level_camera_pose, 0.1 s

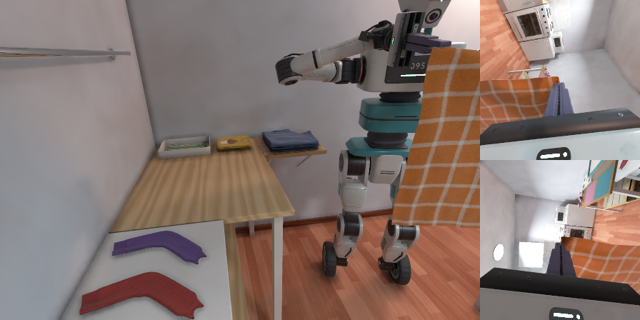R 436 15 593, -1 13 -99, 3 99 13, 2. L 702 15 543, -35 13 -93, -3 -99 -13, 2. Base. Camera 1322, -2 40 92, 100 6 0
R609504398499513401503599513002 L676504386465513407497401487002 B500500500

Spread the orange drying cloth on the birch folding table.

R609504398499514401503599514000 L675504386465514407497401486000 B486500500
